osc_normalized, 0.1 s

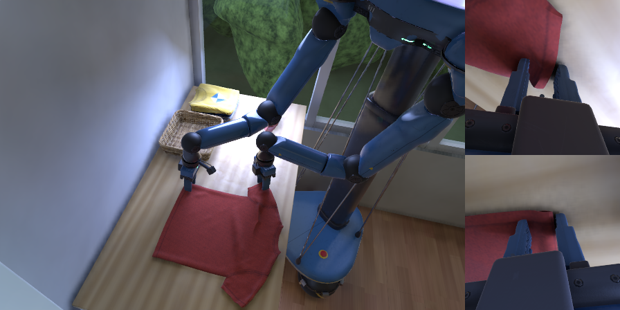R 616 -245 16, 13 3 -99, -72 -68 -11, 33. L 359 -101 15, 1 10 -99, -15 -98 -10, 33. Base. Camera 883 456 1036, -37 -55 -75, -85 52 3

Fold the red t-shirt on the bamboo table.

[0.000, 0.006, -0.001, 0.000, 0.000, 0.000, 0.41, 0.006, 0.007, 0.000, 0.000, 0.000, 0.000, 0.41, 0.000, 0.000, 0.000]
